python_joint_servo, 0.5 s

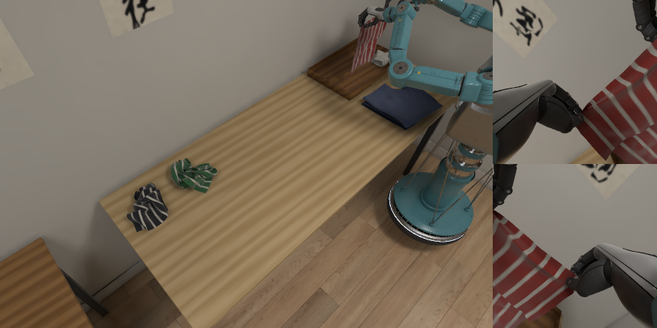R joints 87 19 -58 86 25 -80 52, 684 -100 365, 42 0 -91, 91 0 42, 0, tips 17 43 122, 21 59 125, 5 58 125. L joints 85 19 -55 86 24 -81 50, 683 106 365, 42 1 -91, -91 -1 -42, 0, tips 16 -42 122, 20 -57 124, 4 -56 124. Torso joints 299. Base. Camera -86 1547 1223, 47 -41 -78, -67 -74 -2
right.servo_j([1.518, 0.339, -1.014, 1.495, 0.442, -1.394, 0.900])
right.gripper.move(0.000)
right.move_thumb(0.017, 0.043, 0.122)
right.move_index(0.021, 0.059, 0.125)
right.move_middle(0.005, 0.058, 0.125)
left.servo_j([1.488, 0.340, -0.967, 1.509, 0.418, -1.411, 0.874])
left.gripper.move(0.000)
left.move_thumb(0.016, -0.042, 0.122)
left.move_index(0.020, -0.057, 0.124)
left.move_middle(0.004, -0.056, 0.124)
torso.move(0.299)
base.move(0.000, 0.000, 0.000)

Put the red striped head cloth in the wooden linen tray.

right.servo_j([1.360, 0.213, -0.717, 1.561, 0.233, -1.509, 0.693])
right.move_thumb(0.018, 0.055, 0.117)
right.move_index(0.021, 0.048, 0.120)
right.move_middle(0.005, 0.052, 0.122)
left.servo_j([1.339, 0.214, -0.688, 1.580, 0.213, -1.518, 0.676])
left.move_thumb(0.017, -0.054, 0.117)
left.move_index(0.020, -0.047, 0.120)
left.move_middle(0.004, -0.053, 0.122)
torso.move(0.254)
